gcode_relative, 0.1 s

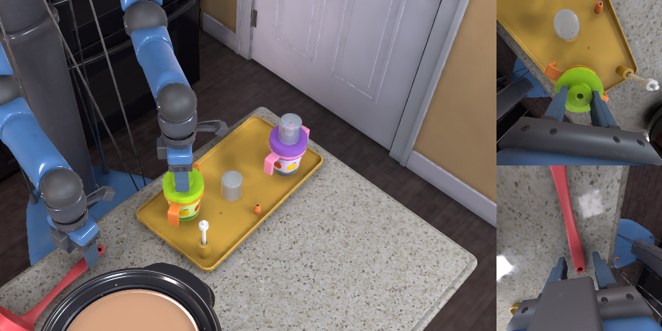R 495 -296 40, 1 0 -100, -99 -15 -1, 50. L 549 -51 129, 2 -1 -100, 75 -66 2, 43. Base. Camera 1183 -583 1157, -41 49 -77, 73 68 4

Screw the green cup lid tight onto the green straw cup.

T2 G91 G1 X0.3 Y-0.1 Z-0.4 A0.0 B0.0 C-7.3 S28.7
